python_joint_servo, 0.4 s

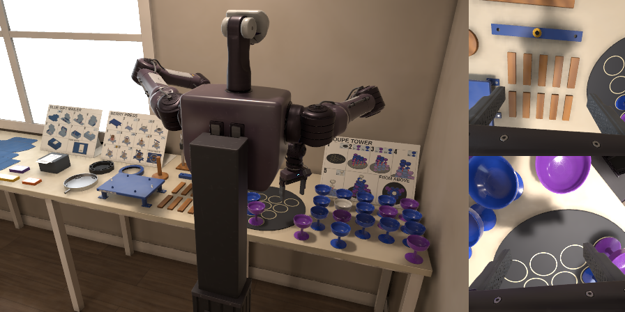R joints 95 30 -125 110 -58 -6 117, 395 -123 128, 0 0 -100, -77 64 0, 96. L joints 116 49 -131 86 -71 18 123, 531 355 265, 0 0 -100, 0 -100 0, 110. Torso joints 911. Base. Camera -888 -314 877, 86 30 -41, 33 -94 -1
right.servo_j([1.661, 0.525, -2.176, 1.919, -1.011, -0.112, 2.038])
right.gripper.move(0.096)
left.servo_j([2.026, 0.861, -2.285, 1.497, -1.232, 0.314, 2.155])
left.gripper.move(0.110)
torso.move(0.911)
base.move(0.000, 0.000, 0.000)

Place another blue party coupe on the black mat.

right.servo_j([1.620, 0.878, -2.162, 1.961, -1.039, -0.175, 1.727])
left.servo_j([2.017, 0.861, -2.286, 1.495, -1.224, 0.310, 2.156])
torso.move(0.915)
